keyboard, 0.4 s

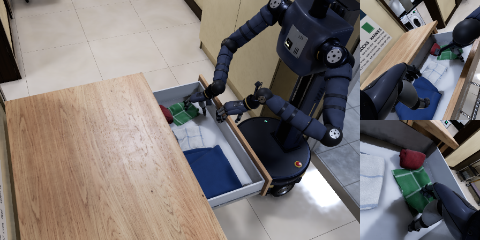R 174 1381 1320, 5 100 -2, -94 5 33, 90, tips 15 -6 125, 21 99 125, 4 99 125, -12 100 122, -27 98 106. L 299 1182 1091, -9 100 1, 98 9 -17, 65, tips 15 -7 124, 21 -86 125, 4 -86 125, -12 -86 122, -26 -83 111. Base. Camera 2046, 5 74 67, 100 -6 0

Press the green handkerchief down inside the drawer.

R> d6 f1 s2 i1 x1
